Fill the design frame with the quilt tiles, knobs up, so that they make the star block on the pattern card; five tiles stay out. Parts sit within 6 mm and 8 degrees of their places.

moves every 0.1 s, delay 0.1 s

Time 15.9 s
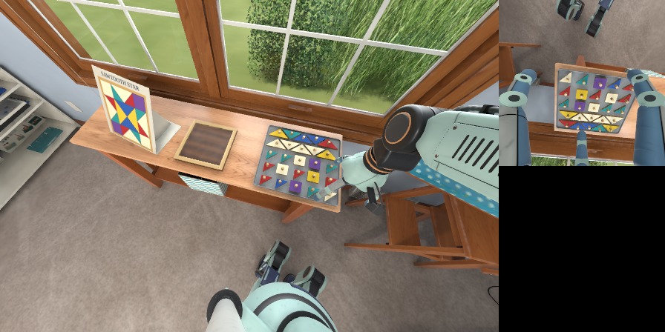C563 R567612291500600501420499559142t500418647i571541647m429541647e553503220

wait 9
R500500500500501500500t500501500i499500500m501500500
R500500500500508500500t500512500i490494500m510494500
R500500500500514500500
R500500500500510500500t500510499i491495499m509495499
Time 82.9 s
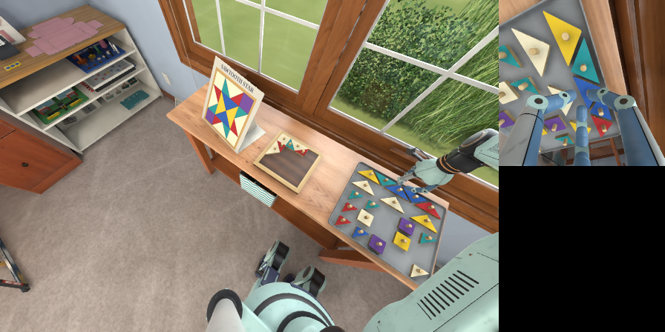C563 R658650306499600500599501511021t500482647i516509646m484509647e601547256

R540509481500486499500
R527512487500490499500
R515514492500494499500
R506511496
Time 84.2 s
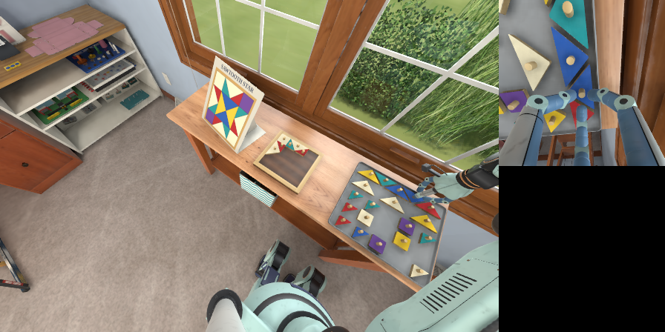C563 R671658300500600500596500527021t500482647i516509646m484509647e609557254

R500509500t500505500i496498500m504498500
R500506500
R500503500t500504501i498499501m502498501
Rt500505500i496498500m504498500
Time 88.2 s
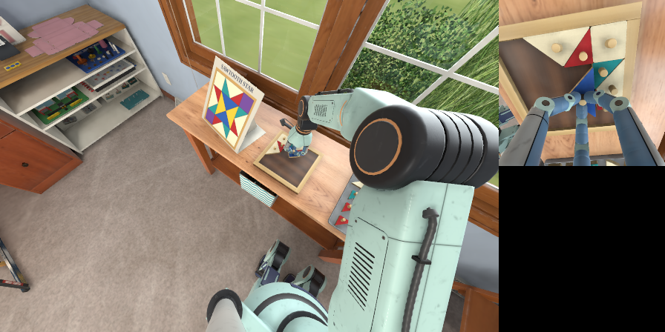C563 R549655348500600500596500526007t500490646i511506646m490506646e552542278

hold
hold
R500501500500499500500
R501503500500497500500
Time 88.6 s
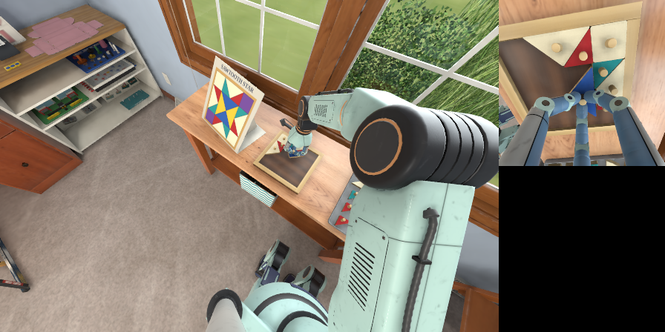C563 R549656348500600500596500527007t500490646i511506646m490506646e552542278

R501504500500497500500
R500505500
R500505501
R500505502
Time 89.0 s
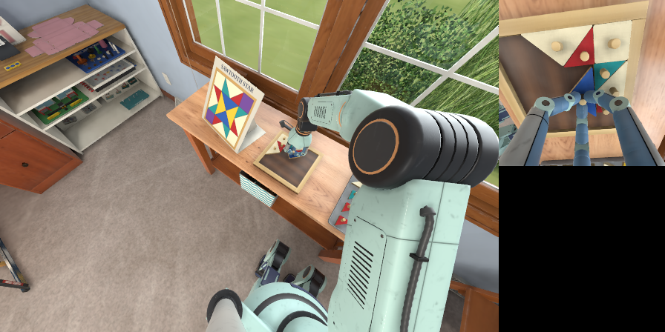C563 R550658348500600500596500530007t500490646i511506646m490506646e552544279

R501504502
R501504502
R500503501t500504498i495497497m505497497
Rt500501500i499500500m501500500
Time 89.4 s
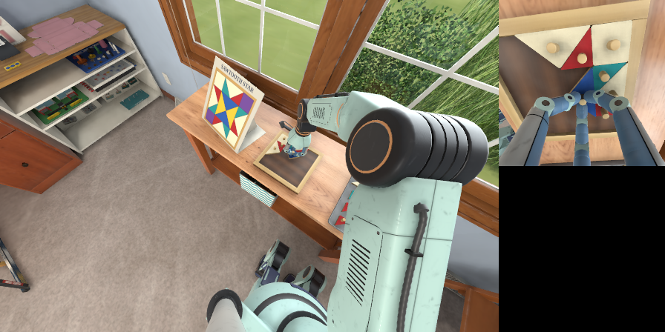C563 R550659349500600500596500530008t500489647i511506646m490506646e552545280

Rt500498500i502501500m498501500
R500501500t500496500i504502500m497502500
Rt500493500i505503500m495503500
Rt500494500m495503500
Ri502501500m497502500
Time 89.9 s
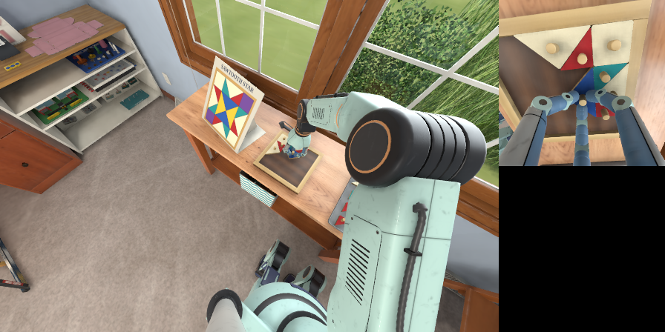C563 R550660349500600500596500530018t500484647i515509647m486508647e552545280

R500496500
R500489500
R501483499
R503481498
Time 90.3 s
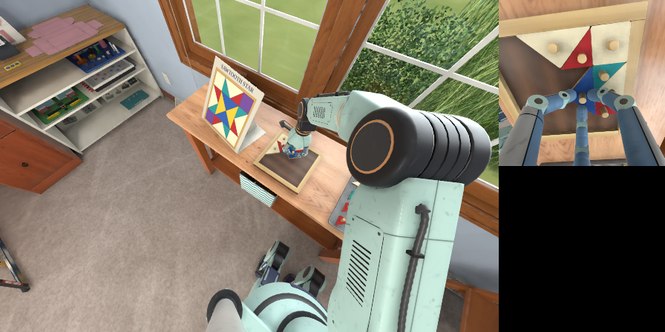C563 R550656349500600500596500530022t500481647i516509646m484510647e552543278

R511483492
R523488483
R534493474
R542497467
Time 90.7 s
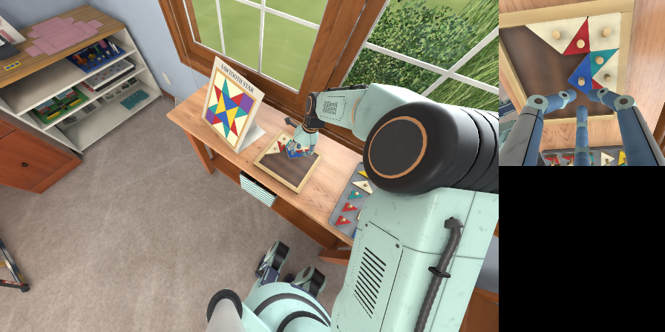C563 R557650344500600500596500530022t500481647i516509646m484510647e556536272

R547499463
R549500462
R549500462499501500500
R550500462
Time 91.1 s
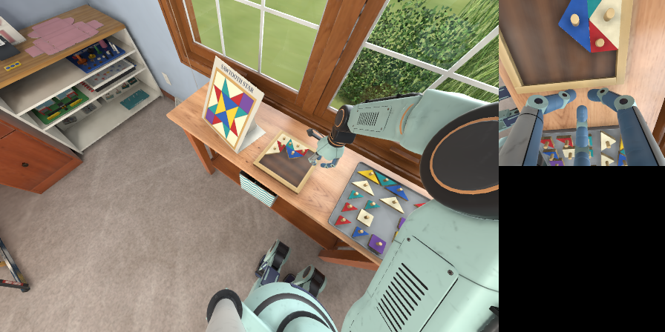C563 R578650327499600500596500529022t500481647i516509646m484510647e566529263

R549500463
R549500462
R549500462
R549499462500501500500
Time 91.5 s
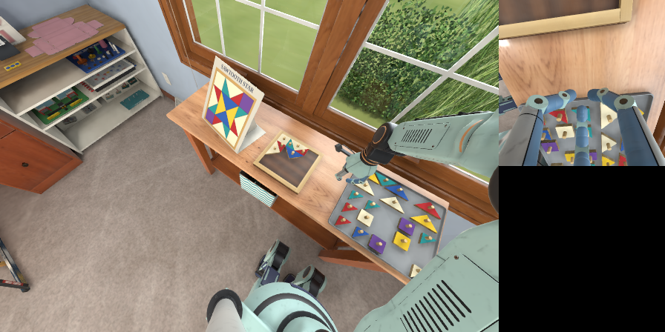C563 R600650311499600500596501529022t500481647i516509646m484510647e575526255

R549500462
R549500461
R550500461499501499500
R549500462
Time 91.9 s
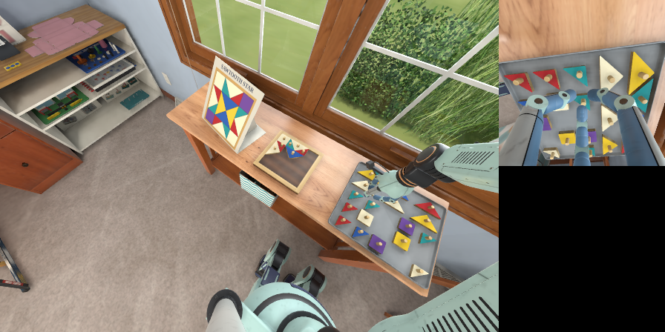C563 R622649294499600501596501528022t500481647i516509646m484510647e584525248

R548500463
R549500462
R549500462
R549501463
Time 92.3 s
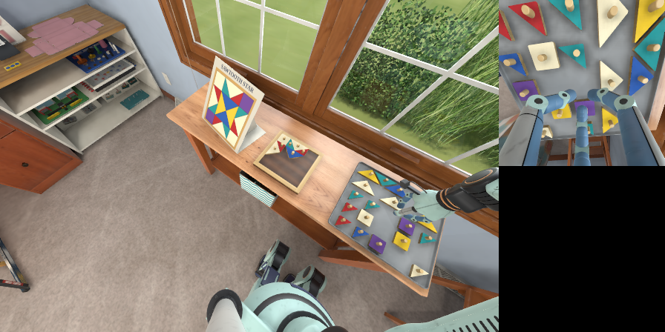C563 R644649278499600500596501527022t500481647i516509646m484510647e594528242

R544503466
R538507470500501499500
R528510478
R518513486
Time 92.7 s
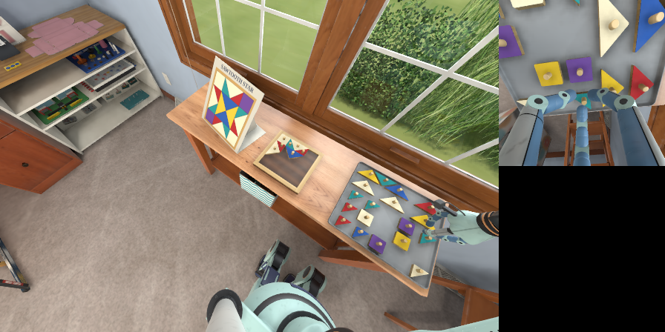C563 R663652264500600501596500527022t500481647i516509646m484510647e603534237

R509513493499500500500
R503510497
R501505500
hold
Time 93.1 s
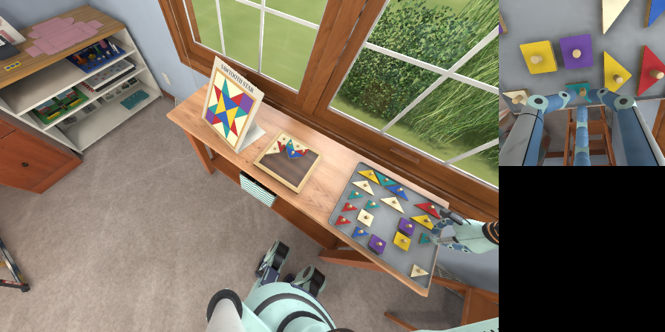C563 R666656261499600500596501526022t500481647i516509646m484510647e606537237

R500501500
hold
hold
hold
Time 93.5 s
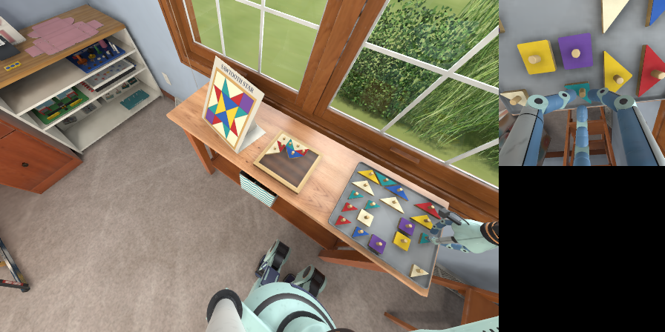C563 R666657261500600500596501526022t500481647i516509646m484510647e606537237

R499505500
R499510500t500501500i499500500
R500511500t500504498i495498498m505497498
R501509501t500505500i496498500m504497500
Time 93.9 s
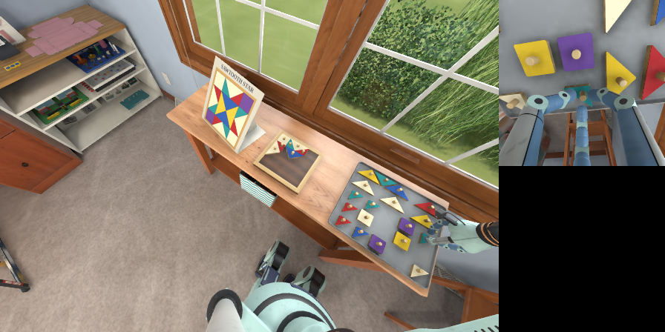C563 R666660261499600500596501526020t500483646i515509646m485509646e607539238

R500506500t500504500
R500503500t500503501i498498501m503498501
R500501500t500504500i496498500m504498500
Rt500505500i496498500m505498500
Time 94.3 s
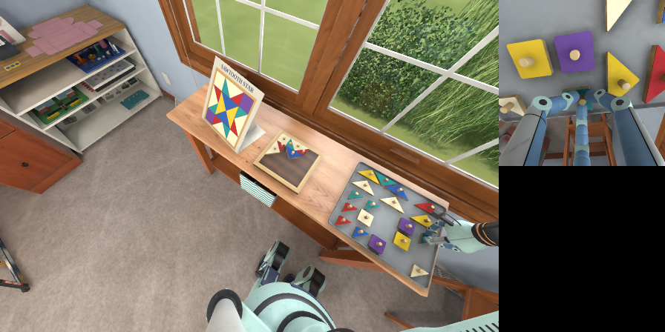C563 R666662261500600500596501526010t500487647i512507647m489506647e608540238

Rt500501499i499499499m502499499
Rt500503498i495497497m506497497
R500499500t500506496i491494494m510494494
R500491500t500507496i490495494m510494494
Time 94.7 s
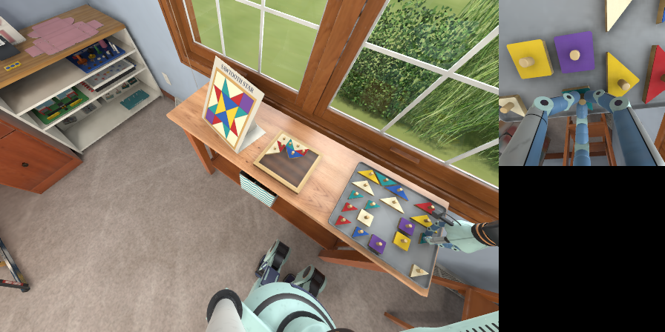C563 R666662261500600500596501526008t500488646i511506646m490506647e608540238

R500481500
R498474501500499500500m509495495
R494473504500496500500i491495495
R482479512500488500500
